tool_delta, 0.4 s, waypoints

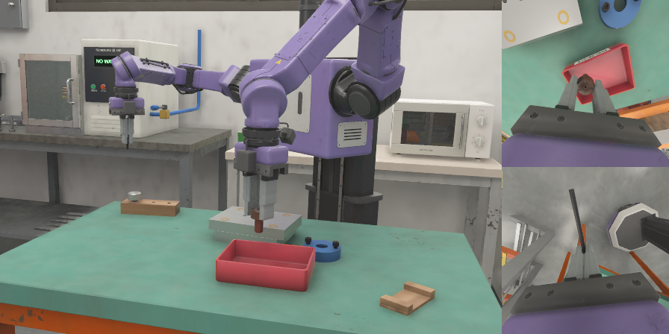R -361 208 1519, 0 100 0, 91 0 42, 5. L 21 252 920, 0 100 0, 67 0 -74, 30. Base. Camera 360, 0 18 98, 100 -2 0

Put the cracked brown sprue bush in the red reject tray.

R500500501500500498495 L485540542499500494490 B500500500
